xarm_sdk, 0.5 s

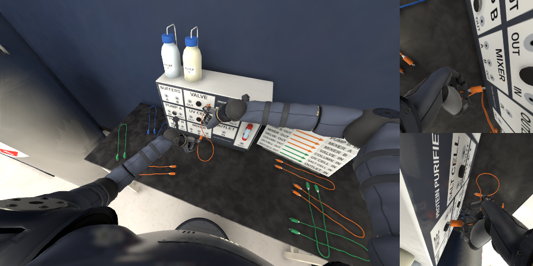R 594 91 322, 55 82 -17, -6 -17 -98, 0, tips 18 38 106, 24 51 108, 7 45 63, -10 43 56, -22 42 51. L 552 93 124, 36 -85 -38, -16 -46 87, 0, tips 16 -39 106, 19 -52 108, 7 -45 63, -10 -43 57, -22 -42 51. Base. Head 11 52. Camera 125 15 762, 61 12 -78, 19 -98 0
right.set_servo_cartesian([594.3, 91.1, 322.4, -100.0, -2.8, -33.5])
right.set_gripper_position(0)
right.move_thumb(17.9, 37.5, 106.4)
right.move_index(24.1, 50.9, 108.1)
right.move_middle(6.6, 44.6, 63.0)
right.move_ring(-10.2, 42.6, 55.9)
right.move_little(-21.9, 41.9, 51.2)
left.set_servo_cartesian([551.7, 93.1, 123.6, 113.7, -17.5, 15.4])
left.set_gripper_position(0)
left.move_thumb(16.0, -38.6, 106.0)
left.move_index(19.4, -51.8, 107.8)
left.move_middle(6.5, -44.6, 63.4)
left.move_ring(-10.5, -42.9, 56.6)
left.move_little(-21.8, -41.8, 51.4)
base.move(0.0, 0.0, 0.0)
head.move(11.0, 51.6)

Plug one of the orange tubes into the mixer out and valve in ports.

right.set_servo_cartesian([593.5, 90.9, 322.3, -99.9, -2.8, -33.7])
right.move_thumb(18.3, 46.3, 101.6)
right.move_index(20.9, 44.2, 103.3)
right.move_middle(6.6, 44.7, 63.7)
right.move_ring(-10.5, 42.1, 56.2)
right.move_little(-21.5, 41.9, 51.3)
left.set_servo_cartesian([589.8, 66.8, 93.3, 117.1, -14.4, 15.7])
left.move_thumb(18.1, -42.6, 104.0)
left.move_index(19.8, -47.9, 105.0)
left.move_middle(6.5, -43.9, 67.6)
left.move_ring(-10.4, -41.3, 59.9)
left.move_little(-21.5, -40.2, 54.2)
